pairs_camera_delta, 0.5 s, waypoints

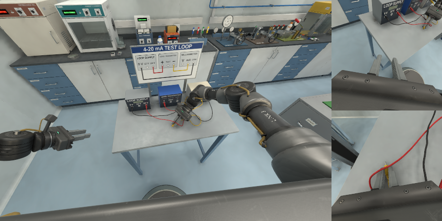R 60 93 766, -59 77 24, -59 -61 52, 11. L -396 114 543, 40 2 91, 82 43 -37, 30. Head -5 49. Camera 658, 0 -65 -76

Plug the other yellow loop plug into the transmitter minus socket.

R: position x=+38 y=-37 z=+1 rotation rx=+0.1 ry=+0.0 rz=+0.1 grip=-11 | L: position x=+0 y=+0 z=+0 | head pan=+0.1 tilt=+0.0
